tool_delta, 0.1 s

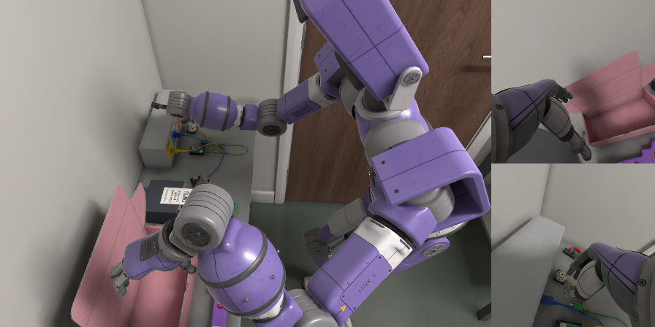R -221 902 948, -11 99 6, 28 -3 96, 21, tips 15 29 124, 24 64 125, 6 64 125, -10 40 66. L -169 619 264, 0 100 0, 99 0 11, 96, tips 15 12 123, 21 -106 124, 4 -106 125, -13 -107 122. Base. Camera 987, -1 77 64, 100 2 0

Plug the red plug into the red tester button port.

R492544500496501502499t500501500i500499500m500500500r500500501 L500500500500500500500 B500500500
